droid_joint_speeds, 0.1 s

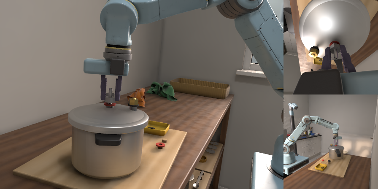R joints -21 34 22 80 -36 81 -101, 531 315 194, 1 0 -100, 86 52 1, 22. Torso joints 488. Camera 220 852 335, 40 -89 -21, -90 -42 8

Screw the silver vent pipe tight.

[-0.20, 0.00, -0.27, -0.04, 0.14, -0.01, 1.14, 1.00, 0.000]
